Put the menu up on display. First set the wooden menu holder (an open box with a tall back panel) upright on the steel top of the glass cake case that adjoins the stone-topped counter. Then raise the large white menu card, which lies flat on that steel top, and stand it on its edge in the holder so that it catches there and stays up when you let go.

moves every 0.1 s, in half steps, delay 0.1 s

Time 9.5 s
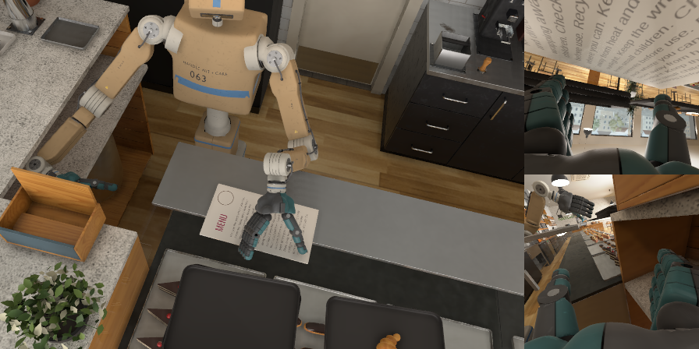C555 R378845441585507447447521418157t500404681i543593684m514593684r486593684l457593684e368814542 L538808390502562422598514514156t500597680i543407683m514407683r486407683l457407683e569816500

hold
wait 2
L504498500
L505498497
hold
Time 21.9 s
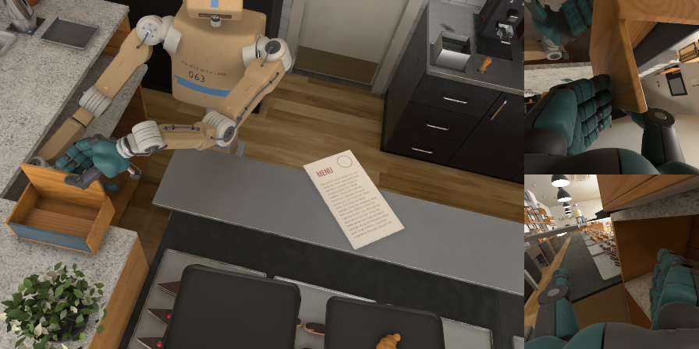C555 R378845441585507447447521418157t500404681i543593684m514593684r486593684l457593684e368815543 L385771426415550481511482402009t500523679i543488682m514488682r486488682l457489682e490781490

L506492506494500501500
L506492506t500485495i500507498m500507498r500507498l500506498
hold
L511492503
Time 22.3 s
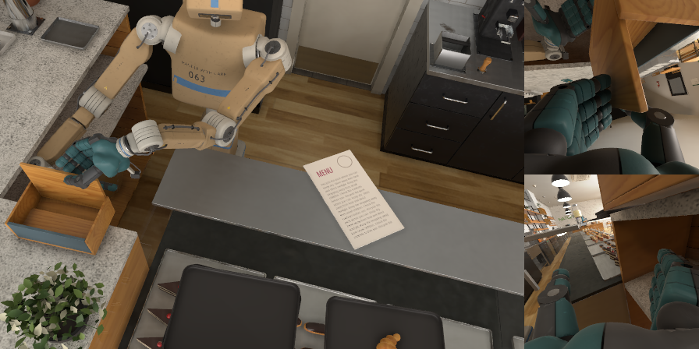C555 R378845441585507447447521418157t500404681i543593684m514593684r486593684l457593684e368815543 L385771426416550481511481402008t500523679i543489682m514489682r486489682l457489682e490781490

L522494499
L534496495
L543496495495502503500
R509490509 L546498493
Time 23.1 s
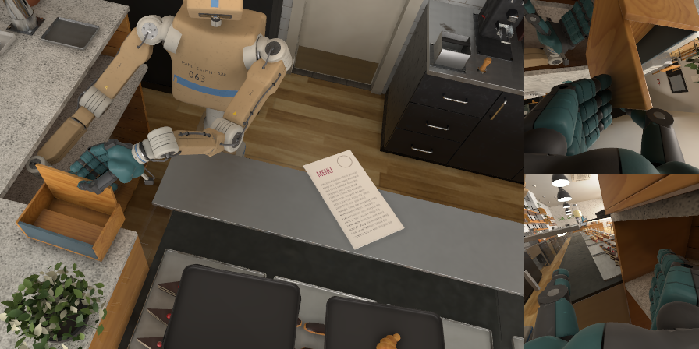C555 R378845442585507447447521418157t500404681i543593684m514593684r486593684l457593684e368815543 L396772423414548481510480403009t500524680i543489682m514489682r486489682l457489682e498787488

hold
hold
hold
hold
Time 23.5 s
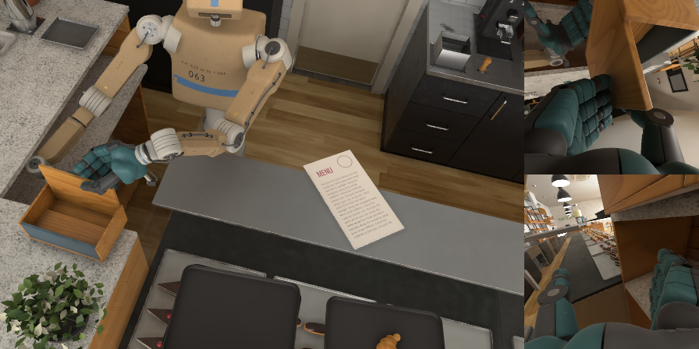C555 R378845442585507447447521418157t500404681i543593684m514593684r486593684l457593684e368815543 L397772422414548482509479403009t500524680i543489682m514489682r486489682l457489682e498787488

L506494503496500502500
hold
hold
hold
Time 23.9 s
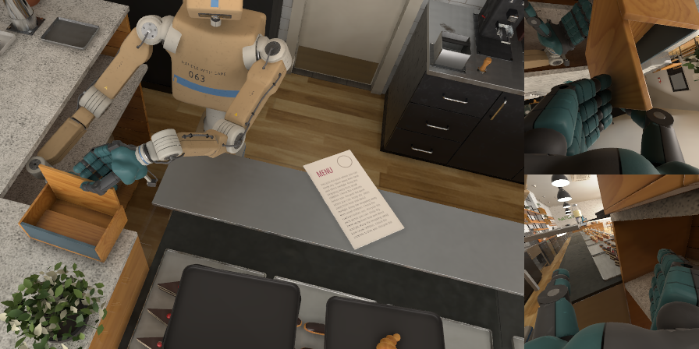C555 R379845441585507447447521418157t500404681i543593684m514593684r486593684l457593684e368815543 L398772422414548482509479403009t500524680i543489682m514489682r486489682l457489682e498787488

L504494507
hold
L506492506496500502500
hold
hold
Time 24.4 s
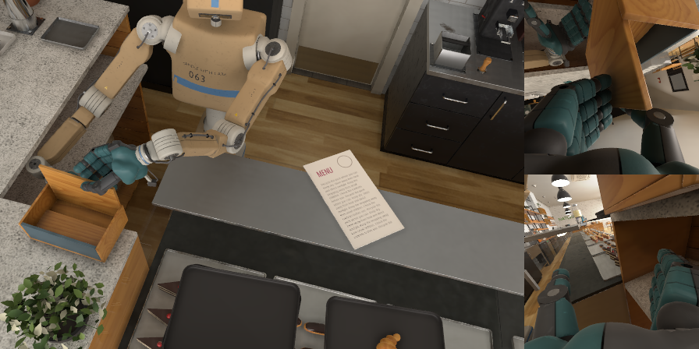C555 R378845442585507447447521418157t500404681i543593684m514593684r486593684l457593684e368815544 L398772422414547482509479403009t500524680i543489682m514489682r486489682l457490682e498787488

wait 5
L505496504500500500500t500488495i500504498m500504498r500504498l500504498
Lt500497499i500501500m500501500r500501500l500501500
Lt500501500i500499500m500499500r500499500l500499500
Lt500501500i500498500m500498500r500498500l500498500
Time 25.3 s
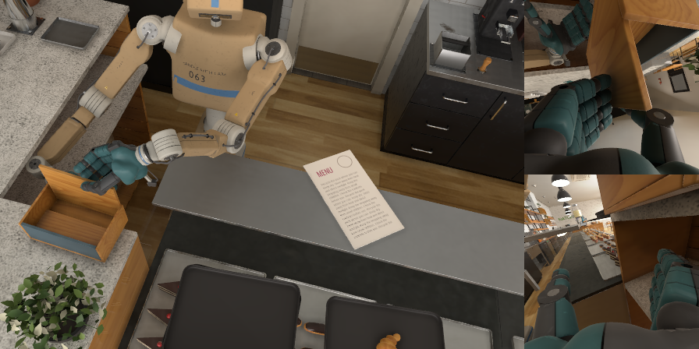C555 R378845442585507447447521418157t500404681i543593684m514593684r486593684l457593684e368815544 L398772422414548483508480402009t500524680i543489682m514489682r486489682l457489682e498787487

Lt500502500i500498500m500498500r500498500l500498500
L505498504t500502500i500497500m500497500r500497500l500497500
Lt500506499i500491500m500491500r500491500l500491500
Lt500513499i500486500m500486500r500486500l500486500
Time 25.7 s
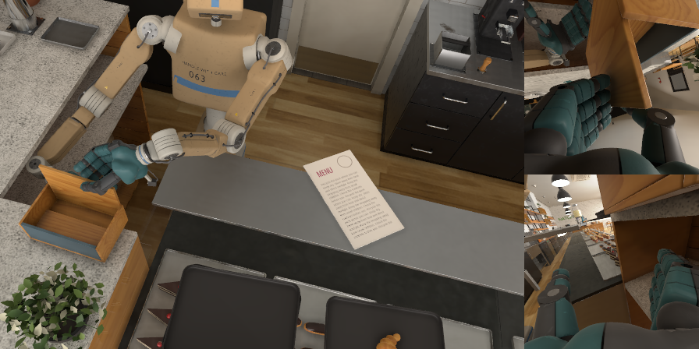C555 R378845442585507447447521418157t500404681i543593684m514593684r486593684l457593684e368815543 L398772422414548482509479403014t500527681i543487683m514487683r486487683l457487683e498787487

Lt500515500i500485501m500485501r500485501l500485501
Lt500510500i500485501m500485501r500485501l500485501
Lt500504501
Lt500499500
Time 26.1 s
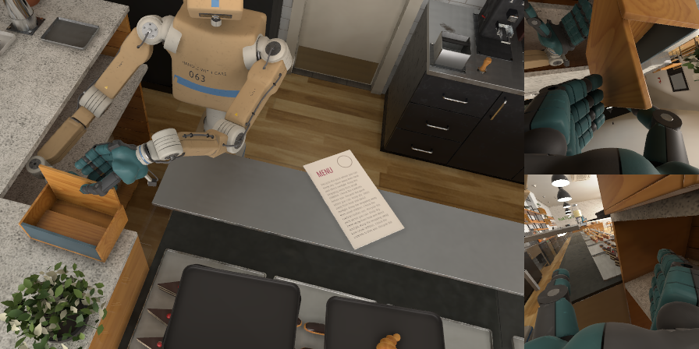C555 R378845442585507447447521418157t500404681i543593684m514593684r486593684l457593684e368815543 L398772422414548482509479403043t500539680i543470683m514470683r486470683l457470683e498787488

hold
hold
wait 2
L506496506504498498500
L506496506505496497500
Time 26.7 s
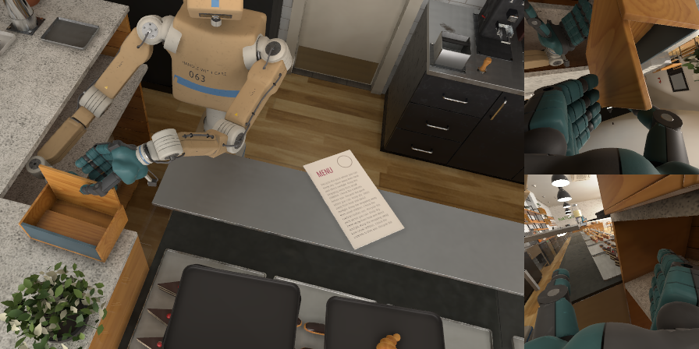C555 R378845442585507447447521418157t500404681i543593684m514593684r486593684l457593684e368815543 L398772422414548482509479403046t500538680i543466684m514466684r486466684l457466684e498787488

hold
L505496504500498500500
hold
Li500501500m500501500r500501500l500501500
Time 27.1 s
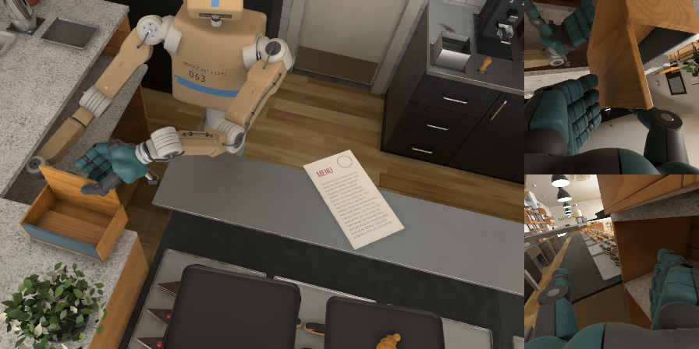C555 R378845442585507447447521418157t500404681i543593684m514593684r486593684l457593684e368815543 L398772423415549481511481402046t500538680i543466684m514466684r486466684l457466684e498787488

L499508503498502492500t500498500
L491528500495504482500t500495499i500502499m500502499r500502499l500502499
L485532501492506477500t500498500i500501500m500501500r500501500l500501500
L486524503492504477500t500496499i500502500m500502500r500502500l500502500
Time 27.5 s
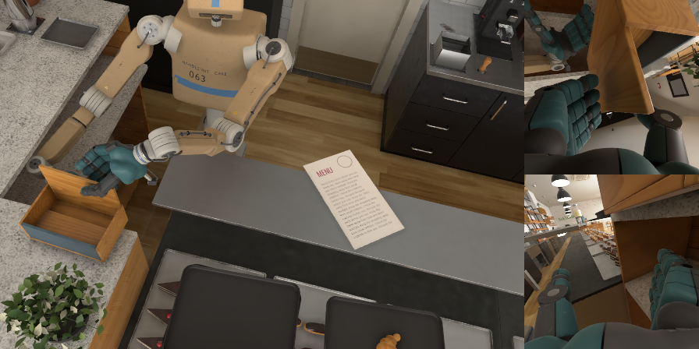C555 R378845442585507447447521418157t500404681i543593684m514593684r486593684l457593684e368815543 L396776422419556482507478403043t500536680i543467683m514467683r486467683l457467683e495783488

L489512506495502482500t500499500i500500501m500500501r500500501l500500501
L495508507497502486500t500500501
L501504506498502492500t500501500
hold
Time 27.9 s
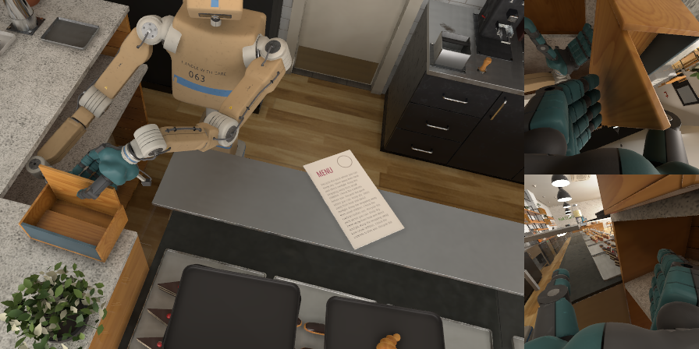C555 R378845442585507447447521418157t500404681i543593684m514593684r486593684l457593684e368815543 L394780423427565481501474404042t500535680i543467684m514467684r486467684l457467684e491778489

hold
Li500500499m500500499r500500499l500500499
Li500502499m500502499r500502499l500502499
Lt500496501i500506500m500506500r500506500l500506500
Lt500496500i500505500m500505500r500505500l500505500
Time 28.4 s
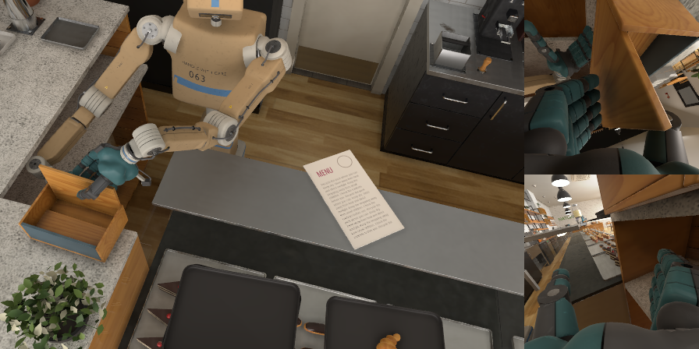C555 R378845442585507447447521418157t500404681i543593684m514593684r486593684l457593684e368815543 L394780422427565481501474404042t500535680i543468683m514468683r486468683l457468683e491778489

Lt500496500i500505500m500505500r500505500l500505500
Lt500495500i500505500m500505500r500505500l500505500
Lt500495500i500505500m500505500r500505500l500505500
Lt500495500i500505500m500505500r500505500l500505500
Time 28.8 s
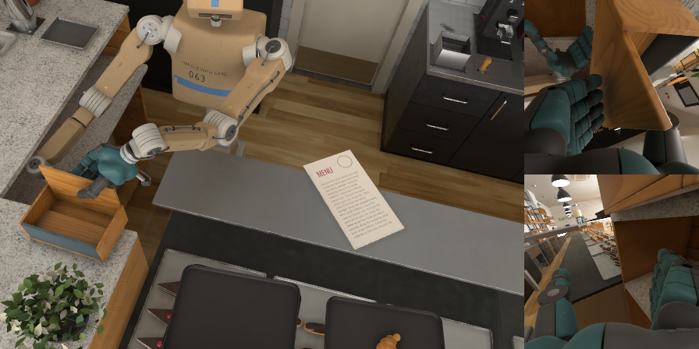C555 R378845442585507447447521418157t500404681i543593684m514593684r486593684l457593684e368815543 L394780422427565481501474404031t500531680i543474683m514474683r486474683l457474683e491778489

Lt500495500i500505500m500505500r500505500l500505500
Lt500495500i500505500m500505500r500505500l500505500
Lt500495500i500505500m500505500r500505500l500505500
Lt500495500i500505500m500505500r500505500l500505500
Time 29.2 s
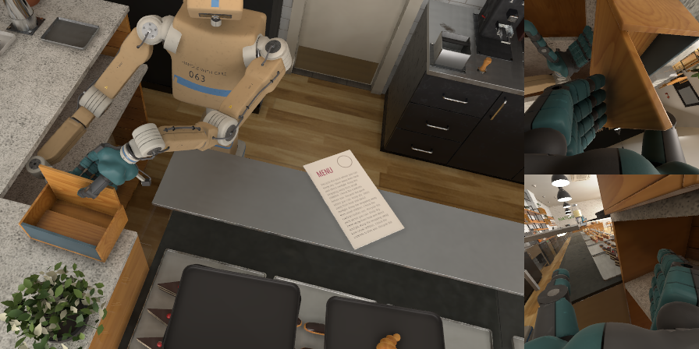C555 R378845442585507447447521418157t500404681i543593684m514593684r486593684l457593684e368815543 L394780422427565481501474404022t500527680i543479683m514479683r486479683l457479683e491778489

Lt500495500i500505500m500505500r500505500l500505500
Lt500495500i500505500m500505500r500505500l500505500
Lt500495500i500505500m500501500r500500499l500499500
Lt500499500i500501500m500501500r500501500l500501500
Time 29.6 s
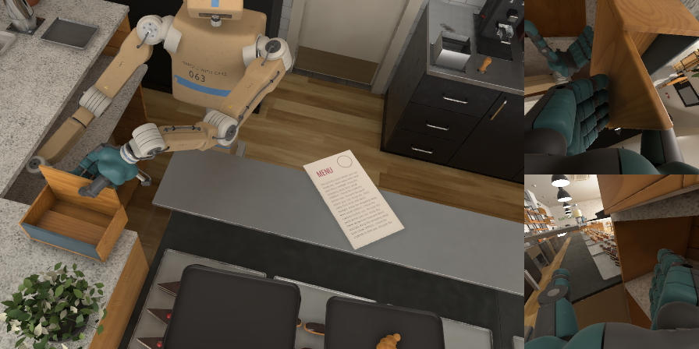C555 R378845442585507447447521418157t500404681i543593684m514593684r486593684l457593684e368815543 L394780423427565481501474404012t500522681i543484684m514484684r486484684l457484684e491778489

Lt500493497i500504498m500504498r500504498l500504498
Lt500486494i500507497m500507497r500507497l500507497
Lt500482492i500509496m500509496r500509496l500509496
hold
Li500509497m500509497r500509497l500509497
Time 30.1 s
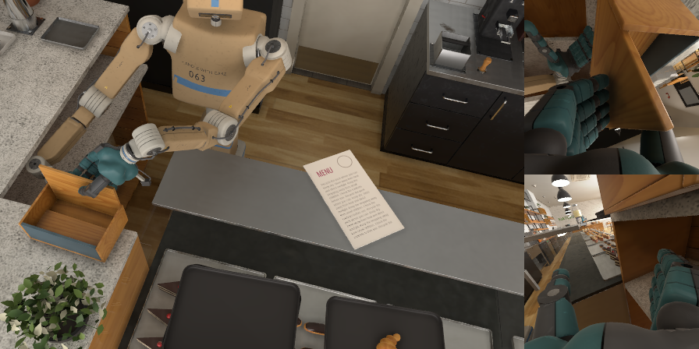C555 R378845442585507447447521418157t500404681i543593684m514593684r486593684l457593684e368815543 L394781423427566482500474403009t500520679i543485683m514485683r486485683l457485683e491778489

hold
hold
L505484502
L508472502
L515454503
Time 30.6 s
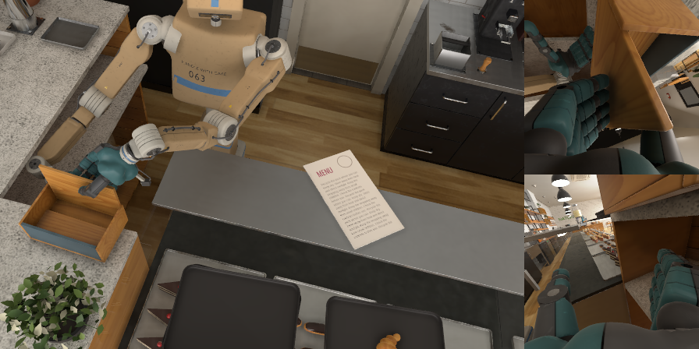C555 R378845442585507447447521418157t500404681i543593684m514593684r486593684l457593684e368815543 L394780422427566482500474403009t500520679i543485683m514485683r486485683l457485683e491777488

L521442509
L523444513
L522454511
L514470508
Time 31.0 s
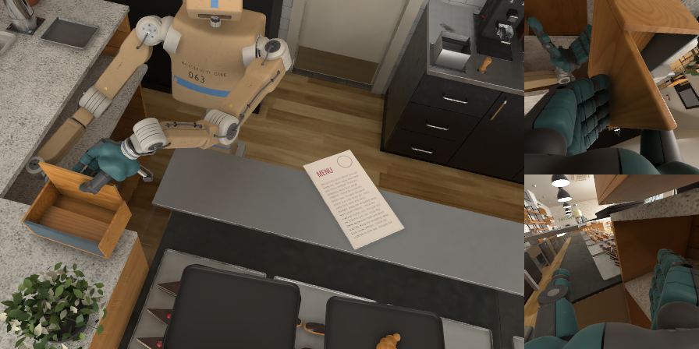C555 R378845441585507447447521418157t500404681i543593684m514593684r486593684l457593684e368815544 L397772422428567482501475403009t500521680i543486683m514486683r486486683l457486683e493772486

L507484505
hold
hold
L507490505493500504500
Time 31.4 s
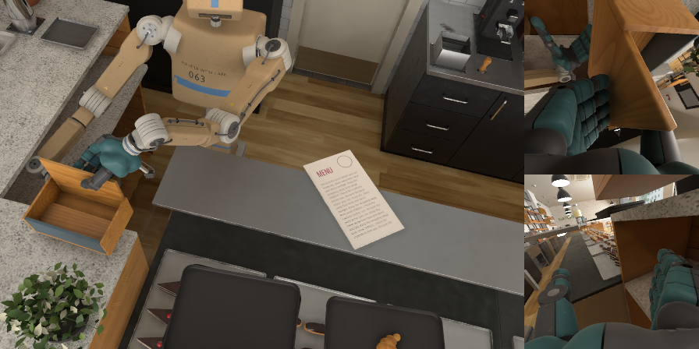C555 R378845441585507447447521418157t500404681i543593684m514593684r486593684l457593684e368815544 L398770422428567483501476403009t500521680i543486683m514486683r486486683l457486683e493771486

L508490507491500505500
L515488508491500505500
L528484510491500505500
L548480513
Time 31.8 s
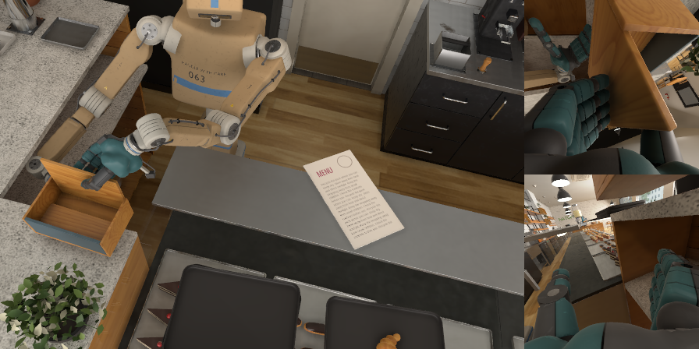C555 R378845441585507447447521418157t500404681i543593684m514593684r486593684l457593684e368815544 L399770423427566481501474403009t500521680i543486683m514486683r486486683l457486683e494773486

L567478514494498506500
L578474514492496507500
L586472517
L589472518491498505500
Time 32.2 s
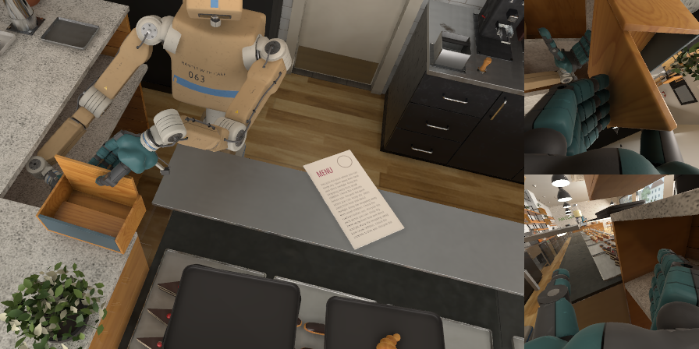C555 R378845441585507447447521418157t500404681i543593684m514593684r486593684l457593684e368815544 L413766425426564478504471404009t500521680i543486683m514486683r486486683l457486683e503783484

L588472520491498505500
L588474520494498506500
L588478523494500506500
L590482526
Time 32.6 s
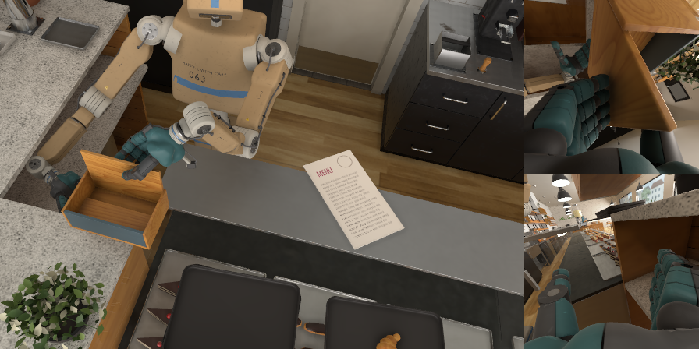C555 R378845442585507447447521418157t500404681i543593684m514593684r486593684l457593684e368815543 L432762428425562475507469405009t500521680i543486683m514486683r486486683l457486683e516788481

L590486531
R507492508 L588490536495502503500
L586492537495504503500
L586492537
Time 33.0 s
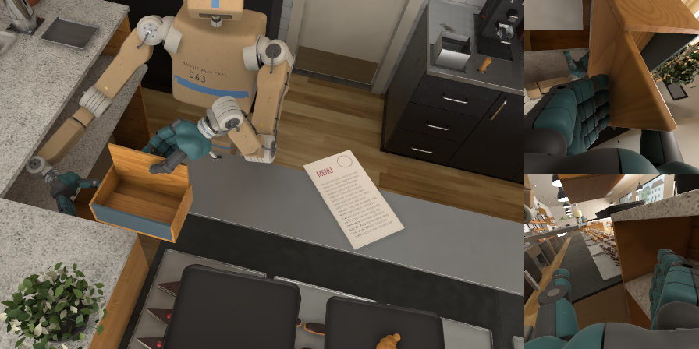C555 R378845442585507447447521418157t500404681i543593684m514593684r486593684l457593684e368815544 L449761434425561475507469405009t500521680i543486683m514486683r486486683l457486683e529791479

L586494537496504502500
L586496540496504502500
L585500543t500481491i500507497m500507497r500507497l500507497
L579504546
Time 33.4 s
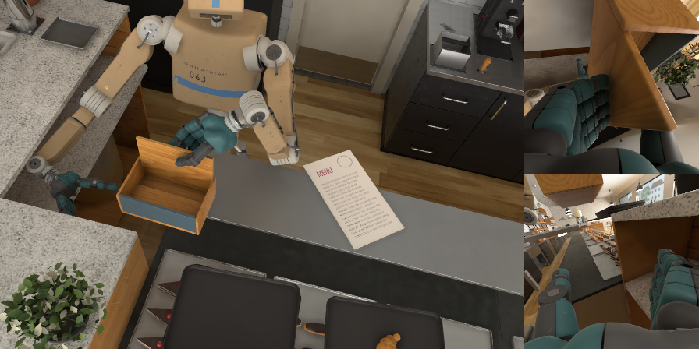C555 R378845442585507447447521418157t500404681i543593684m514593684r486593684l457593684e368815543 L469761443425561476504468405009t500521680i543486683m514486683r486486683l457486683e556792481

L576510552
L570516558495500503500
L566522559495496503500
L562526560497496504500
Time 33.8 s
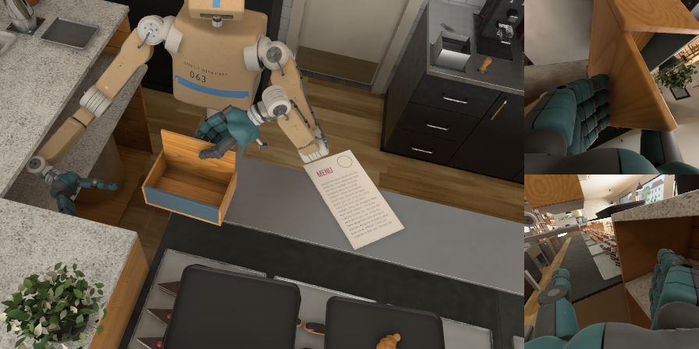C555 R379845442585507447447521418157t500404681i543593684m514593684r486593684l457593684e368815543 L484765454425561475505468405009t500521680i543486683m514486683r486486683l457486683e583790491

L560526561497496504500
L556524556496496502500
L549520548
L538516536496498505500
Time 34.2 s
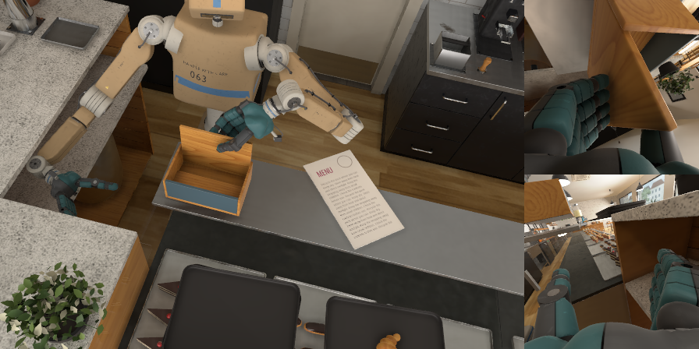C555 R379845442585507447447521418157t500404681i543593684m514593684r486593684l457593684e368814543 L495772465426561473508468406009t500521680i543486683m514486683r486486683l457486683e605781507

L523516522496498505500
L512516509
L504516500
L504508498
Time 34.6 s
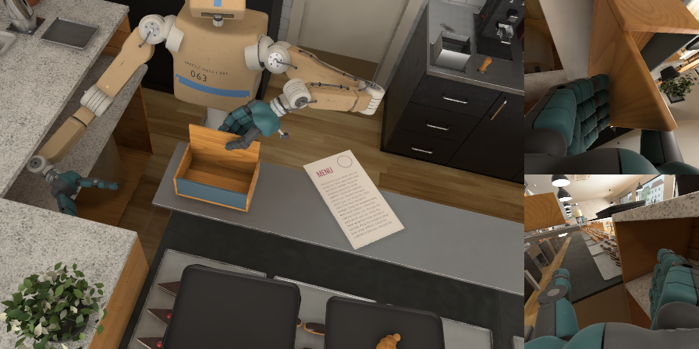C555 R379845442585507447447521418157t500404681i543593684m514593684r486593684l457593684e368814542 L501778471426561472509469405009t500521680i543486683m514486683r486486683l457486683e619765524

L504498503
R502494508 L503492505
hold
hold
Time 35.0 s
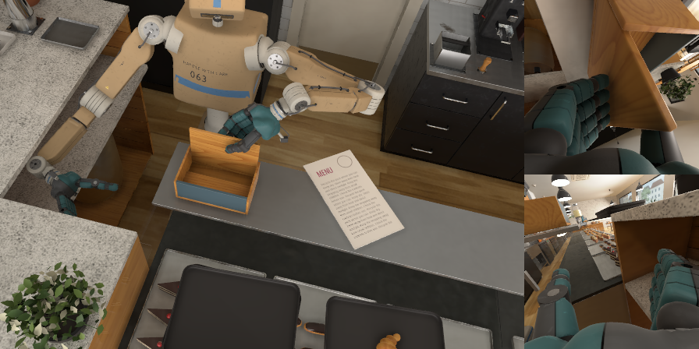C555 R379845441585507447447521418157t500404681i543593684m514593684r486593684l457593684e368814542 L501780470426561472510469405009t500521680i543486683m514486683r486486683l457486683e619766525

L502494504
L502498504
L502502504
L502504504
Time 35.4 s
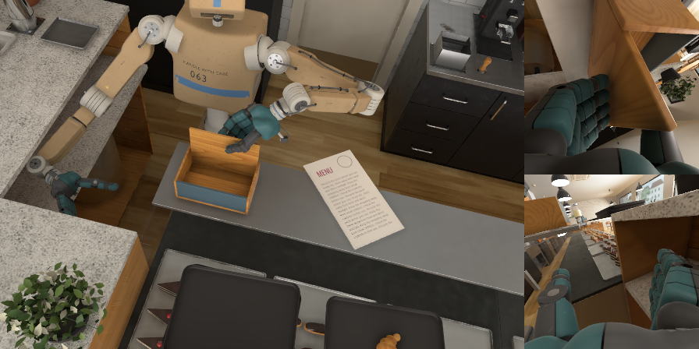C555 R379845442584507447447521418157t500404681i543593684m514593684r486593684l457593684e368814542 L501781470426561472510469405009t500521680i543486683m514486683r486486683l457486683e619767524

R503494505 L500502504
L501504506
R500496504 L505492504
hold
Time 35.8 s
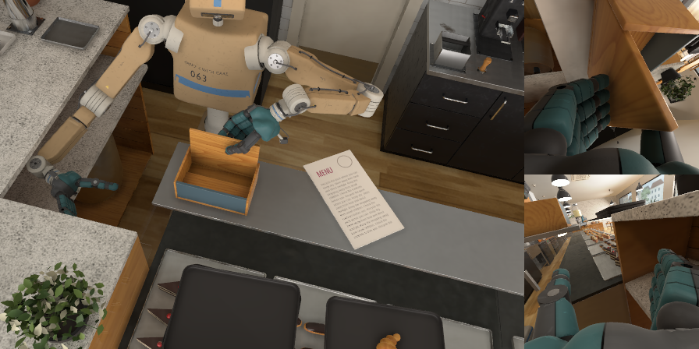C555 R379845442585507447447521418157t500404681i543593684m514593684r486593684l457593684e368814542 L501782470426561472510469406009t500521680i543486683m514486683r486486683l457486683e619768525

L501492502
hold
hold
hold
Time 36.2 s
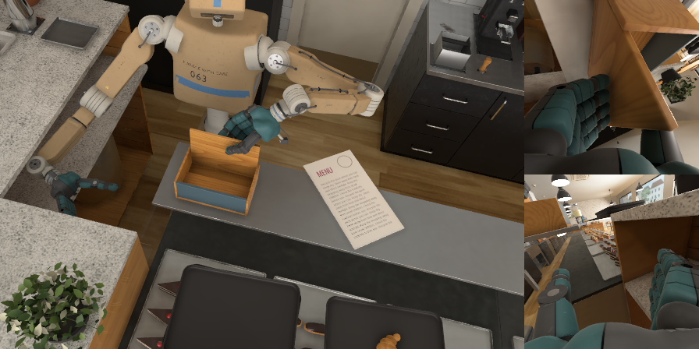C555 R379845441585507447447521418157t500404681i543593684m514593684r486593684l457593684e368814542 L501782470426561472510469405009t500521680i543486683m514486683r486486683l457486683e619768525

L498500505497500499500t500488495i500504499m500504499r500504499l500504499
L497502504t500498499i500501500m500501500r500501500l500501500
L500502504t500501500i500499500m500499500r500499500l500499500
Lt500501500i500498500m500498500r500498500l500498500
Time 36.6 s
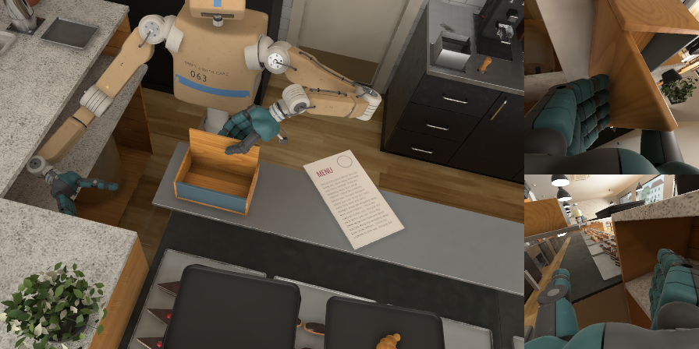C555 R379845442584507447447521418157t500404681i543593684m514593684r486593684l457593684e368814542 L500782470426562473509470405011t500522680i543486683m514486683r486486683l457486683e618771522

Lt500501500i500497500m500497500r500497500l500497500
R502496504 Lt500502500i500497500m500497500r500497500l500497500
Lt500508500i500491500m500491500r500491500l500491500
Lt500515499i500490499m500486500r500487500l500487500
